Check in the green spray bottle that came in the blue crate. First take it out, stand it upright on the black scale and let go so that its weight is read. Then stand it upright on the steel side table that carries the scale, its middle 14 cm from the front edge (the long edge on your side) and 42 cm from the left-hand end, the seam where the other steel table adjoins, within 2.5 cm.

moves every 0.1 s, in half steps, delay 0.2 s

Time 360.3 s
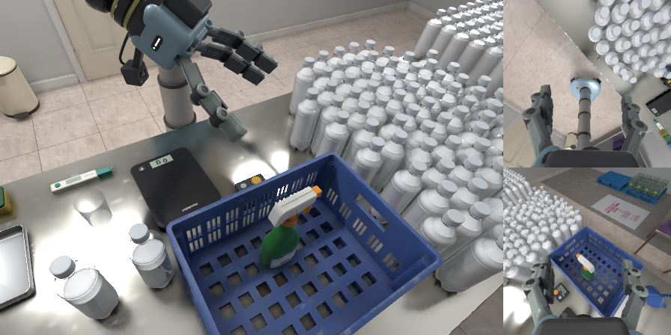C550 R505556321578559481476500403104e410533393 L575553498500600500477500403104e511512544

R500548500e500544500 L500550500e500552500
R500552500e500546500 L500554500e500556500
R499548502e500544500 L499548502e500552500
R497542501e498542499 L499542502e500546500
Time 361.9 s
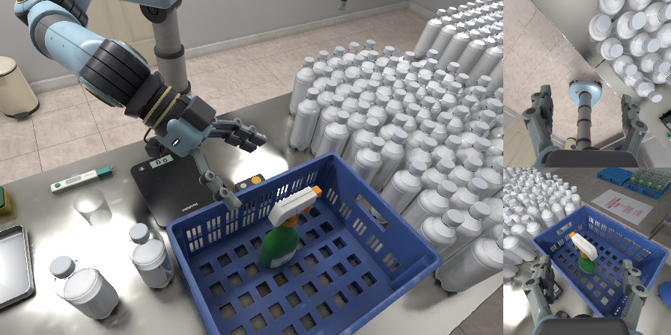C550 R505592321578559481476500403104e409567392 L575590498499600500477500403104e512549543

hold
L497500501
hold
R500500500500500500494
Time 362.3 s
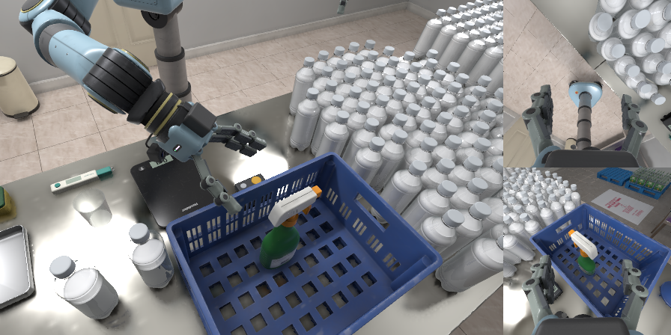C550 R505593321578559481476500403104e409569392 L575591498499600500477500403104e512551543

R513510498
R538528493501500498500
R561546488
R572552485500500500481
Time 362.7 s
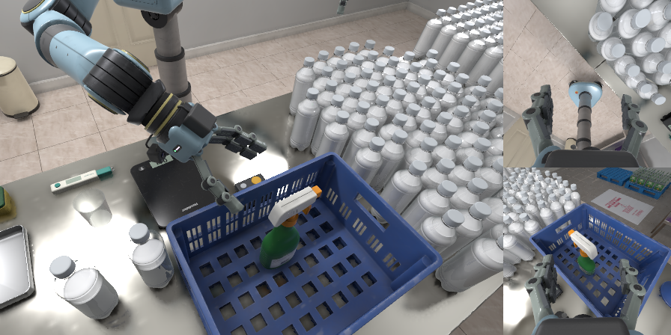C550 R506594320578559481476500403098e411571392 L575591498499600500477500403104e512552543

R564546489
R548532494
R527518496
hold
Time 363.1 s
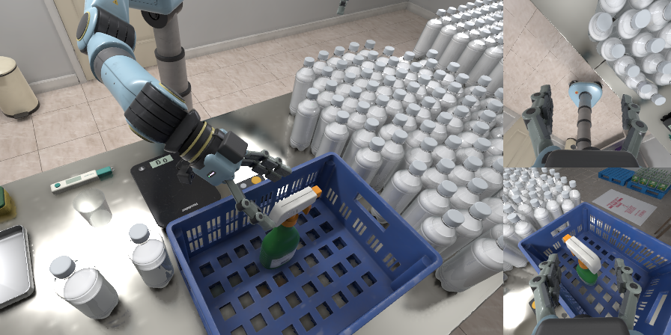C550 R519604318579558482477500403080e432577396 L575592498499600500477500403104e512552543

R501502498500500500500
R498500499500500500481
hold
hold
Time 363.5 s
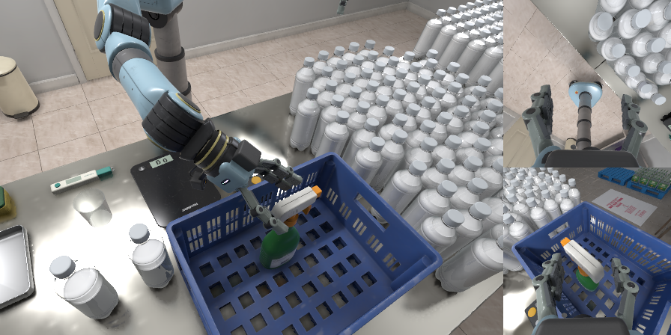C550 R522606317579559481477500403079e438575397 L575592498499600500477500403104e512552543

hold
R499498502500500500481
hold
R499500502500500500460
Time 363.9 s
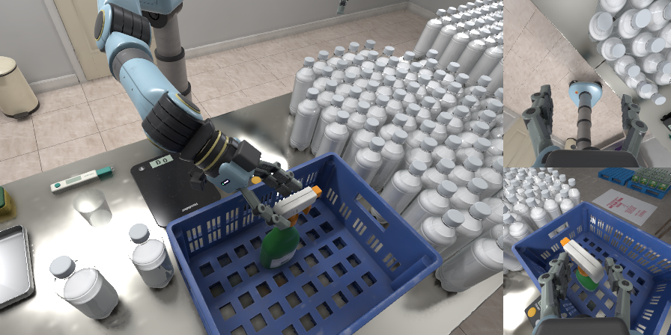C550 R522606317579559481477500403060e438575397 L575592498499600500477500403104e512552543

R501502504500500500470
hold
R501500504
R499500504502500501490
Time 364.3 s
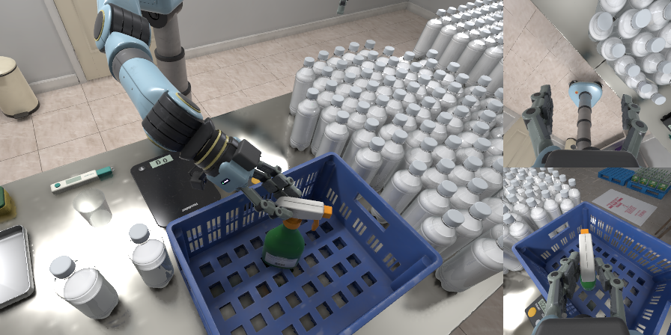C550 R522606317579559481477500403024e438576397 L575592498499600500477500403104e512552543

R499500504502500501490
hold
R497488503
R494468506
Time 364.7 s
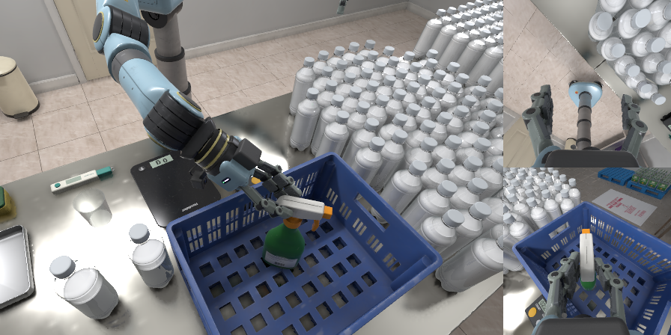C550 R522606318579559481477500403024e437577397 L575592498499600500477500403104e512552543

R489444509
R481428513
R481440513
R489466507
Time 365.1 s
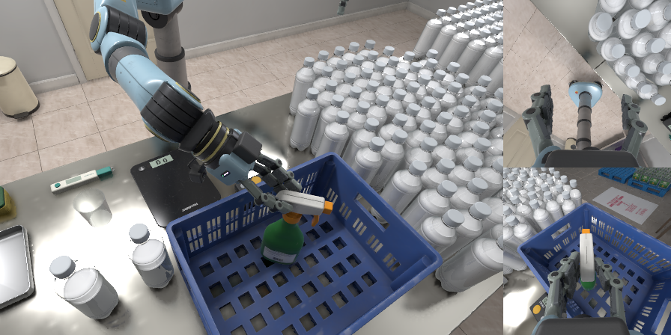C550 R522601319578560482477501403024e435576396 L575592498499600500477500403104e512552543

hold
R502498501499500497500
hold
hold
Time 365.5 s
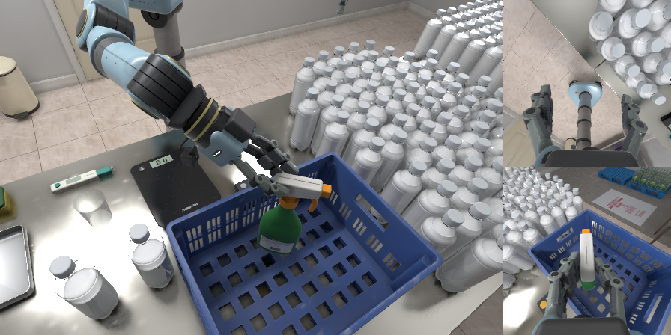C550 R519594320578559482477501403024e430575395 L575592498499600500477500403104e512552543

R496490501 L497494503
R497480501e498486499 L499486502e499480502
R497468501499500497500e498472499 L499472502e499462502
R499452502e498458499 L499456502e499448502
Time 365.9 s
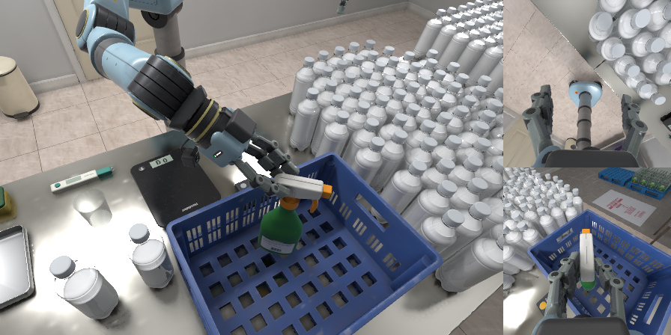C550 R519594320579559481477500403024e430575395 L575591498499600500477500403104e512552543

R497444503e500452500 L497446503e499442502
R499434504e503448499 L499438502e499430502
R497442501e500450500 L499444502e499436502
R499448502e500454500 L499452504e499446502
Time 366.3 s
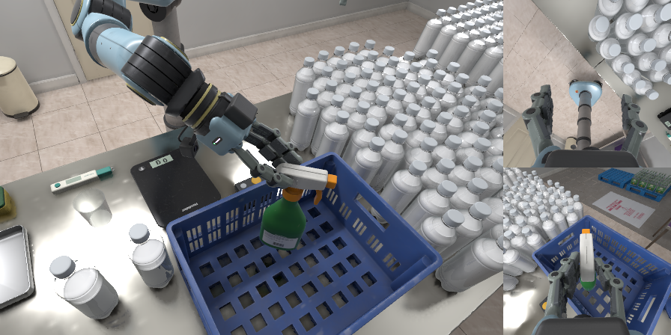C550 R519586320579559481477500403024e430568395 L575584498499600500477500403104e512542543

R499454502e500456500 L499456504e499452502
R499452504e500456500 L499456502e499452502
R497452503e500454500 L497456501e500452500
R497450501e500454500 L497454501e500450500
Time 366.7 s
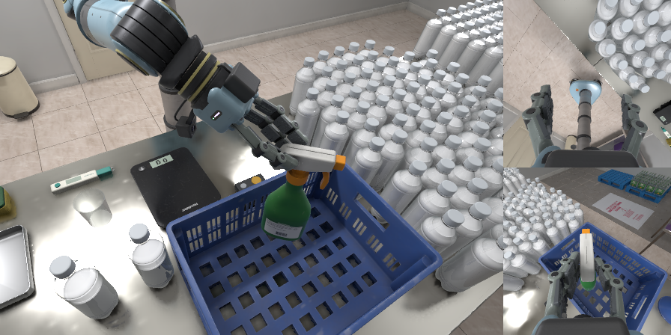C550 R520576320579559481477500403024e430558395 L575573498499600500477500403104e512530544

R497448501e500454500 L497452501e499448502
R497450501e500456500 L499454502e499450502
R497452503e498456499 L499458504e499454502
R497454503e500456500 L499458504e500458500
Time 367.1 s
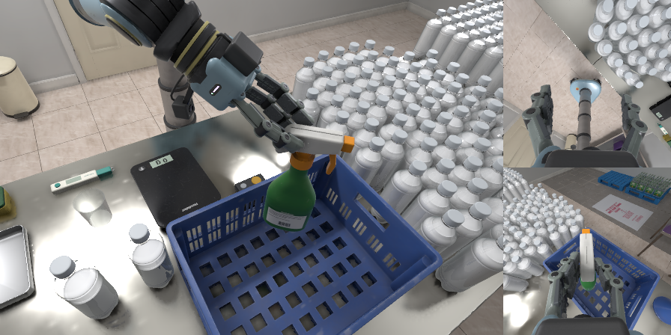C550 R519567320579559481477500403024e431549395 L575564498499600500477500403104e512520544

R499458502e500458500 L497462503e500466500
R499470502e499466502 L497474503e500478500
L497488501
L499496502
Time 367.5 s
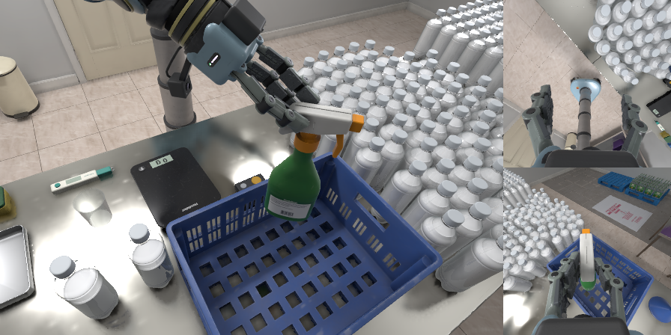C550 R519558320579559481477500403024e430540395 L575555498499600500477500403104e512511544

hold
hold
hold
R487492529501486498500
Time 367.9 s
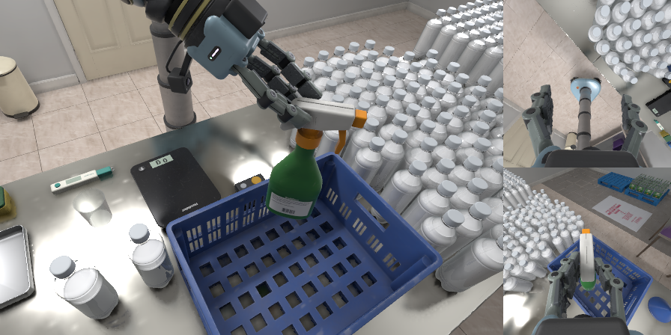C550 R520557320579559481477500403024e430538396 L575554498499600500477500403104e512511544

R477494553500470500500
R471496564500462500500
R470494562498460499500
R471496558498460499500
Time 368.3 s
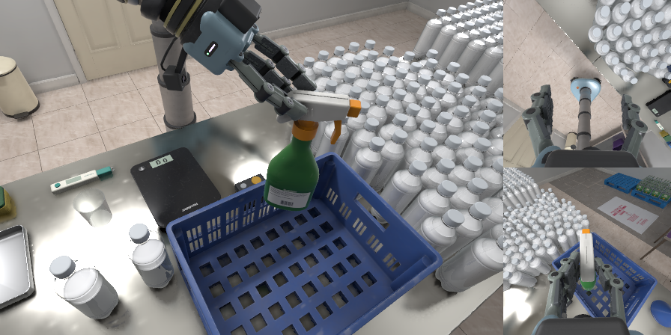C550 R518557325580559489486501401024e426538395 L575554498499600500477500403104e512511544

R470496554498460499500
R467494552501460498500
R462494553501460498500
R456496553500460500500
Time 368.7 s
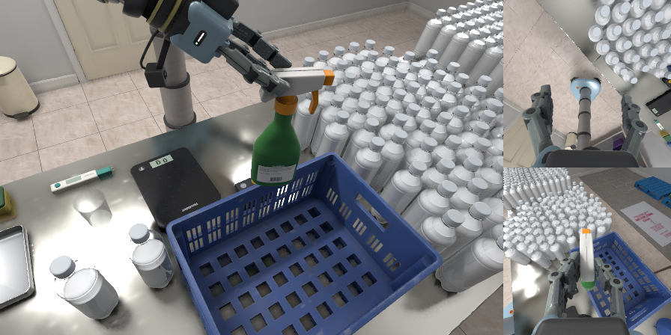C550 R512557336580559511513500401024e420537394 L575554498499600500477500403104e512511544

R450498553498460499500
R444500551500458500500
R438506550500460500500
R436528543500462500500
